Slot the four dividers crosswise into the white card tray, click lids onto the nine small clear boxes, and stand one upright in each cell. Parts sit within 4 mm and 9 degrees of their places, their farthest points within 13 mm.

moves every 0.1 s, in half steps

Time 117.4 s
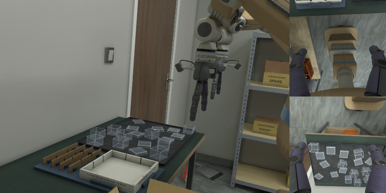C511 R580545534500600500459500409126t500426646i500574647e631464546 L544546449500600500541500591126t500575646i500426647e543463395

R500498497 L502498496
L502496496
R502498496e494496502 L500488497e498496504
Re493492505 L500480497e498490504
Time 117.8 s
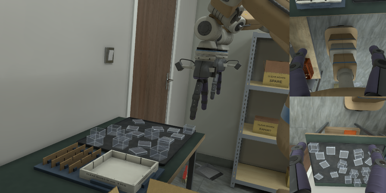C511 R580545534500600500459500409126t500426646i500574647e631464546 L544545449500600500541500591126t500575646i500426647e543463395

Re492488506 L502474496e498484504
Re490486507 L502470496e498478504
Re489482508 L500462497e498472504
Re487482506 L500460497e498470504
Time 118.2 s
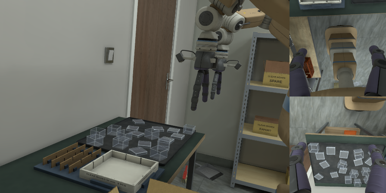C511 R580546534501600500459500409126t500426646i500574647e630460547 L544538449501600500541500591126t500575646i500426647e542458395

Re487480506 L503460498e498468504
Re487482506 L502462496e498470504
Re489484505 L502464496e498472504
Re491486504 L500468497e498478504
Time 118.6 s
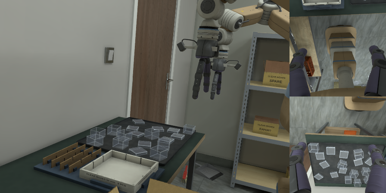C511 R580546534501600500459500409126t500426646i500574647e628456549 L545530449500600500541500591126t500575646i500426647e542451395

R502496499e492490503 L500476497e498484504
Re494494502 L502484496e498492504
hold
hold
hold
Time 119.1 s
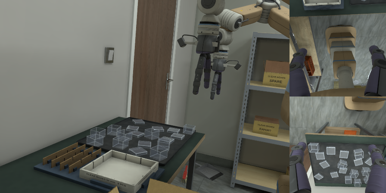C511 R580546534500600500459500409126t500426646i500574647e627454549 L545528449501600500541500591126t500575646i500426647e541448395

hold
B500500502
B502500508
B504499517
B506498527
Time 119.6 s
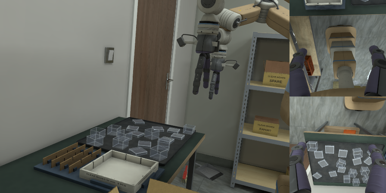C511 R576546533500600500461500408126t500426646i500574647e623454550 L543527447500600500539500592126t500575646i500426647e541448394

B508498537
B511498545
B513498554
B513498560
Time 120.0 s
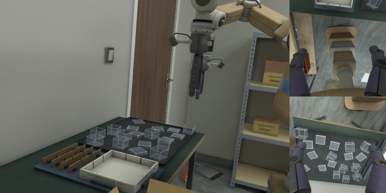C511 R558546528500600500474500404126t500426646i500574647e603454551 L537527439501600500527500596126t500575646i500426647e542448385

B515498568
B517497573
B517497576
B518497578
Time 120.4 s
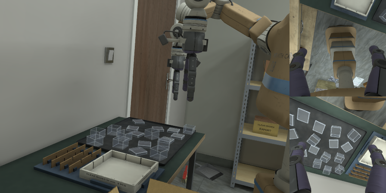C511 R531546514500600500495500400126t500426646i500574647e569454546 L529527422501600500505500600126t500575646i500426647e546448371

B518497579
B519497581
B518498579
B518498578
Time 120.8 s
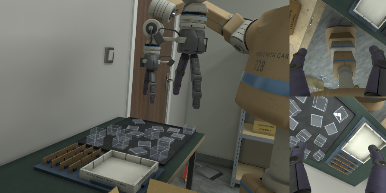C511 R505546493500600500519500402126t500426646i500574647e534454533 L525527403500600500481500598126t500575646i500426647e554448357

B517497574
B516497569
B514498565
B513498558
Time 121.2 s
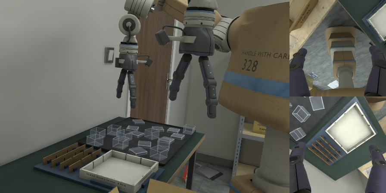C511 R486546469500600500540500408126t500426646i500574647e507454514 L526527386500600500461500592126t500575646i500426647e563448347

B512498550
B509498541
B507499533
B505499523
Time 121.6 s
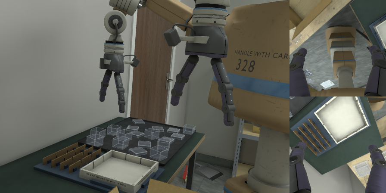C511 R478546453500600500551500414126t500426646i500574647e493454500 L528527375500600500449500586126t500575646i500426647e570448342

B503499513
hold
hold
R504496499
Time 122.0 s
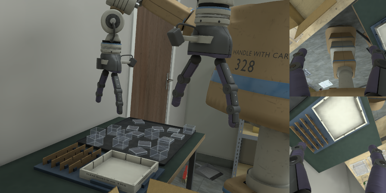C511 R477546450500600500553500415126t500426646i500574647e490454498 L528527373500600500447500585126t500575646i500426647e571448341

hold
hold
hold
hold
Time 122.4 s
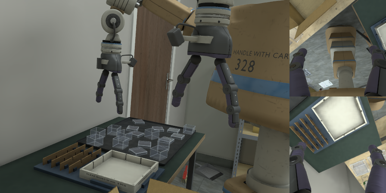C511 R477545450500600500553500415126t500426646i500574647e490454498 L528527373500600500447500585126t500575646i500426647e571448341

R499512508500494500500t500503500i500497500e492518503
R491532519500486500500t500512500i500488500e486536512
R482556530500478500500e483548517
R475574540500472500500t500510500i500489500e482562523
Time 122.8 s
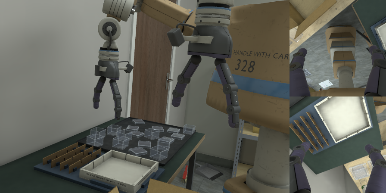C511 R474553453501600500561500421112t500435646i500564647e488461501 L528527373500600500447500585126t500575646i500426647e571448341

R472582547500468503500t500507499i500490499e485570528
R472584547500466503500t500506500i500489500e489570530
R472584547500466503500t500506500i500489500e493570525
R472582547501466502500t500506500i500488500e496568518
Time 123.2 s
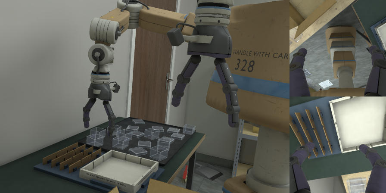C511 R467572464501600500579500438092t500444646i500552647e486476507 L528527373500600500447500585126t500575646i500426647e571448341

R472578544501468502500t500507500i500489500e497558517
R476572542500470503500t500507500i500488500
R482550527498480501500t500508500i500488500
R490530517498488501500t500508500i500488500e500528503
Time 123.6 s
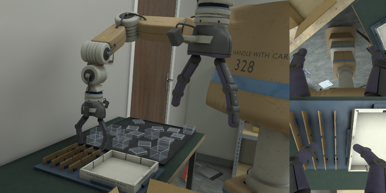C511 R462587472501600500590499456070t500452646i500538647e486486509 L528527373500600500447500585126t500575646i500426647e571448341

R497512507500494503500t500508500i500488500
Rt500508500i500488500
Rt500511500i500488500
R503496500500500500500t500512500i500487500
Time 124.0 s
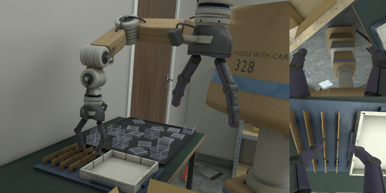C511 R461589473500600500591500458046t500463646i500525647e486488510 L528527373500600500447500585126t500575646i500426647e571448341

R503496500t500512500i500494500
Rt500512500i500494500
Rt500513500
Rt500502499i500495498
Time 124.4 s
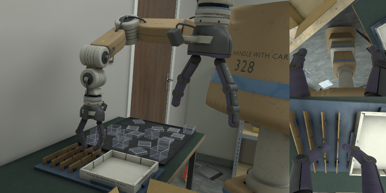C511 R461589473500600500591500458022t500478646i500517647e486488510 L528527373500600500447500585126t500575646i500426647e571449341

R504494499t500509497i500484494
R506492498t500504499i500495498
Rt500511497i500488496
Rt500497502i500508503
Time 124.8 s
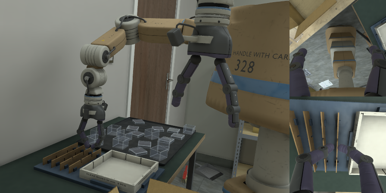C511 R461589473500600500591500458005t500485644i500507644e486488510 L528527373500600500447500585126t500575646i500426647e571449341

Rt500498502
Rt500497502
R502498496
R497504485
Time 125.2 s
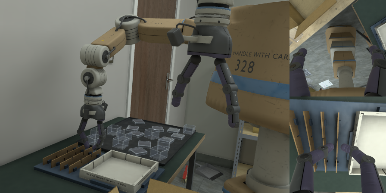C511 R461589473500600500591500458014t500484646i500514646e486488510 L528527373500600500447500585126t500575646i500426647e571449341

R492512479
R491520477
R492526479t500505500i500496500
R497524490
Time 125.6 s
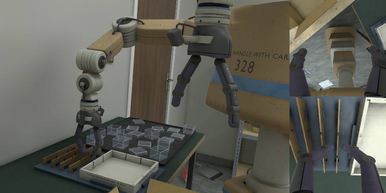C511 R459594468500600500591500458013t500485646i500514646e484491504 L528527373500600500447500585126t500575646i500426647e571449341

R503518498t500505500i500496500
R504508499t500505500i500495500
Rt500505500
Rt500505500i500495500
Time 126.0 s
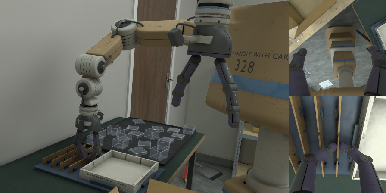C511 R459597468500600500591500458001t500491646i500509647e484492503 L528527373500600500447500585126t500575646i500426647e571448341

R502490499t500501500i500499500
R502474499t500504498i500493497
R506458498t500508495i500487493
R520450493t500510494i500484491
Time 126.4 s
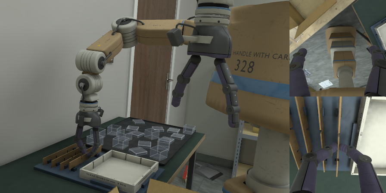C511 R459592467500600500591500458000t500493646i500508646e484490504 L528527373501600500447500585126t500575646i500426647e571448341

R538456485502500499500i500485492
R565474471t500510495i500485493
R589490459504500499500t500510496
R596498456
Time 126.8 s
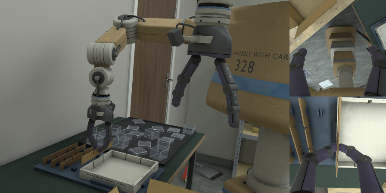C511 R472586462500600501591501458000t500493645i500507646e484488504 L528527373501600500447500585126t500575646i500426647e571449341

R597500453503500498500e489502456
R594500456502500496500
R585498461502500496500
R562498473
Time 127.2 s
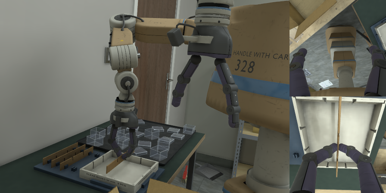C511 R491587453501600503591500458000t500493645i500507646e482489494 L528527373501600500447500585126t500575646i500426647e571448341

R539498482502500499500
R520498493
hold
R503496500
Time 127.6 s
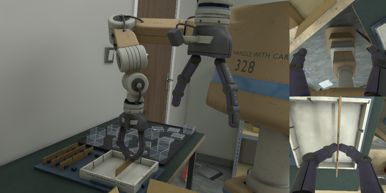C511 R496587451501600504591500459000t500493645i500507646e481490491 L528527373500600500447500585126t500575646i500426647e571448341

hold
hold
R502502499
R503506500
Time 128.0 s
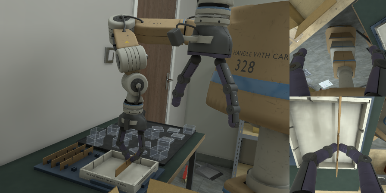C511 R496588451502600504591500458000t500493645i500507646e481490491 L528527373500600500447500585126t500575646i500426647e571448341

R503506500
R501506502
R500506500
R502506499498502501500
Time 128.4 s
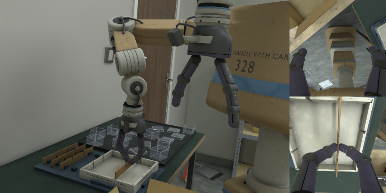C511 R496590451502600504591500458000t500493645i500507646e481491491 L528527373500600500447500585126t500575646i500426647e571448341

R503506498
R503508498
R502512499498500501500
R503518500497500502500
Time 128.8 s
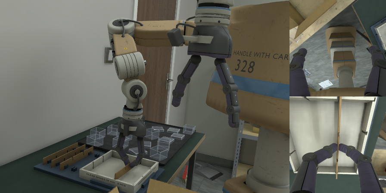C511 R496593451501600503591500458000t500493645i500507646e482493491 L528527373500600500447500585126t500575646i500426647e571448341

R504520502495500503500
R503518500495500503500
R503510500
R503502500498500501500
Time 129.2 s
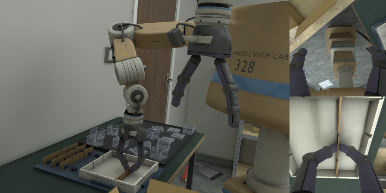C511 R496596451500600500591500458000t500493645i500507646e482496492 L528527373500600500447500585126t500575646i500426647e571448341

hold
hold
R503496500t500507496i500489495
Rt500503499i500496499
R503496498t500499500i500501500
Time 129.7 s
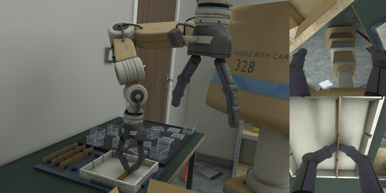C511 R496596451500600500591500458000t500493646i500508646e482496493 L528527373501600500447500585126t500575646i500426647e571449341

R503494498t500497500i500503500
R503484500t500495500i500505500
R501472502t500493500i500507500
R493462505i500505500
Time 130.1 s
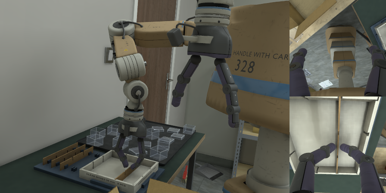C511 R495592451499600500591500458010t500487646i500513646e482494493 L528527373500600500447500585126t500575646i500426647e571448341

R479458512
R452472529e506474540
R429490545e510482549
R417500552e511490544
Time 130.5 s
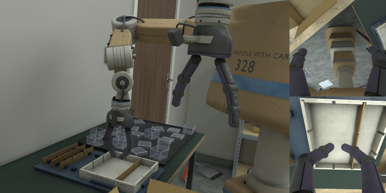C511 R483588458500600500591500458014t500484646i500515646e483489502 L528527373500600500447500585126t500575646i500426647e571448341

R415500553500498500500
R415498553
R415500553
R417500552501500502500
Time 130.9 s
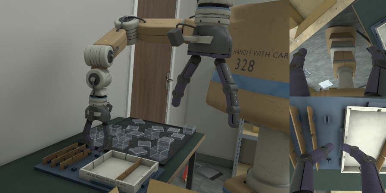C511 R464589470501600499591499458014t500484646i500515646e486488509 L528527373500600500447500585126t500575646i500426647e571448341

R425500546
R447498533
R469496519
R487496509
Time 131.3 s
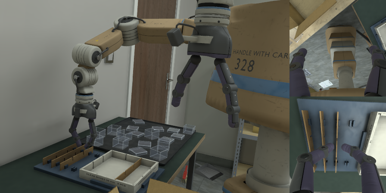C511 R453589476500600500591500458014t500484646i500515646e485489509 L528527373500600500447500585126t500575646i500426647e571448341

hold
hold
hold
hold
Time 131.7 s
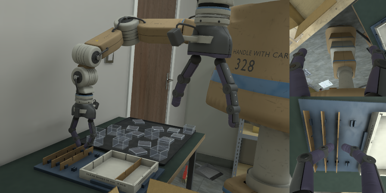C511 R453589476500600500591500458014t500484646i500515646e485489508 L528527373500600500447500585126t500575646i500426647e571448341

hold
hold
hold
R497502490
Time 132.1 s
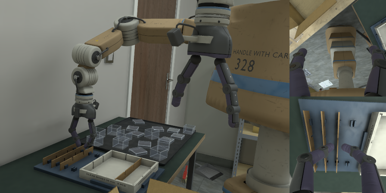C511 R453589476500600500591500458014t500484646i500515646e485489508 L528527373500600500447500585126t500575646i500426647e571448341

R494508477
R491518474
R494528477t500504500i500496500
R498526487
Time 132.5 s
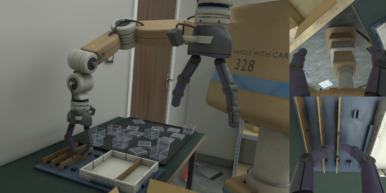C511 R451595471500600500591500458011t500486646i500514646e484492502 L528527373500600500447500585126t500575646i500426647e571448341

R502518496t500504500
R503508500t500504500i500496500
R503500500t500504500i500496500
Rt500504500i500496500
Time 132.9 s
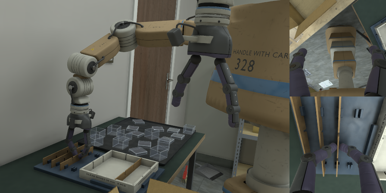C511 R451597471500600500591500458002t500491646i500509646e483494501 L528527373500600500447500585126t500575646i500426647e571448341

R504494499t500504500i500496500
R503480500t500501499i500498499
R504464499t500505497i500492496
R511452495t500508495i500486493
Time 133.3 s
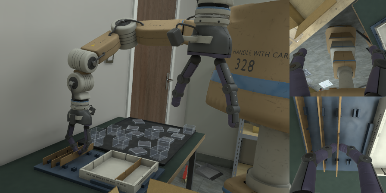C511 R451592471500600500591500458000t500492645i500508646e484492502 L528527373501600500447500585126t500575646i500426647e571448341

R523450491502500499500t500510496i500485493
R548466478t500509496e500478503
R571488469503500498500
R586496459503500498500
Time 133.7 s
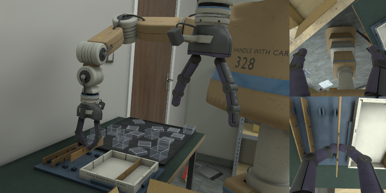C511 R462587466500600501591500458000t500493645i500507646e484487504 L528527373500600500447500585126t500575646i500426647e571448341

R590500458503500498500
R585498461503500498500
R578498464503500498500
R558498474
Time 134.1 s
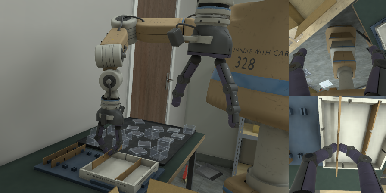C511 R479587458501600504591501459000t500493645i500507646e483489501 L528527373501600500447500585126t500575646i500426647e571448341

R537498483
R520498493
R506498498
hold
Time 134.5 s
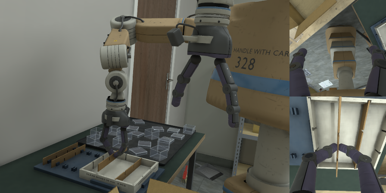C511 R482587456501600504591500458000t500493645i500507646e483489499 L528527373500600500447500585126t500575646i500426647e571448341

hold
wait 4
R503502500502500499500
R504506499
R504508499
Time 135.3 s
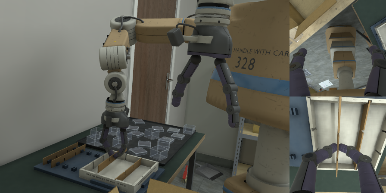C511 R482588456502600504591500458000t500493645i500507646e483490498 L528527373500600500447500585126t500575646i500426647e571448341

R503506500
R502506499
R502508496
R503514498498502501500
